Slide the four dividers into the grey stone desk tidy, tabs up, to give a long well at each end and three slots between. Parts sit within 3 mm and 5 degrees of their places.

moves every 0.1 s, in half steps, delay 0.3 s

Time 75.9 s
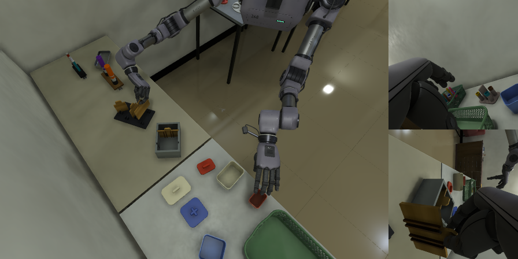C562 R429702401476569432595501467001t515539624i521556625m505554625r489540559l473537554e464671503 L555682297493583444515556582096t515512623i526395624m505394625r484394622l460398603e610673410

R547490443498536501500t501513495m500492496r500501499l500501498
R545496442498536501500
R545498442500538500500
R547500442500538500500
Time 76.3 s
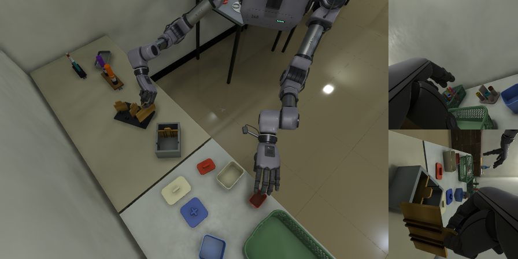C562 R438695389459569440583501444001t515539624i521556625m505554625r488541557l473538553e470679500 L556682297493583444515556582096t515512623i526395624m505394625r484394622l460398603e610673410

R545500442500538500500i499493498r500501499l500501500
R543502443501538502500
R546500440501538502500
R547502442501538502500
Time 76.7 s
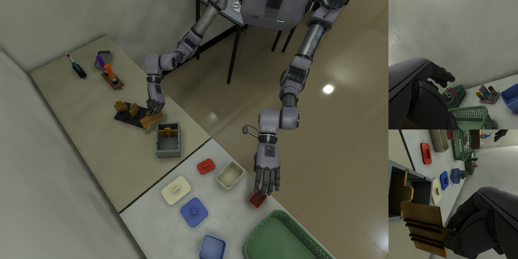C562 R447695378445569452566500425001t515538624i521556625m505553625r488542556l472539551e487691485 L556682297493583444515556581096t515512623i526395624m505394625r484394622l460398603e610673410

R547502442501538502500
R545502442503536501500
R542504445503534501500
R535508451501530502500
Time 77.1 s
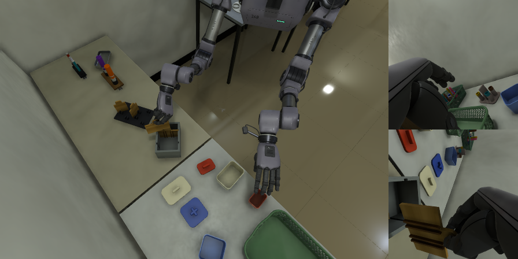C562 R455695366434569469542500409001t515538624i521555625m505553625r488543556l472540551e509694466 L556682297493583444515556581096t515512623i526395624m505394625r484394622l460398603e610673410

R525514467501520502500
R514518483500510500500
R505516494500504500500
R501510497
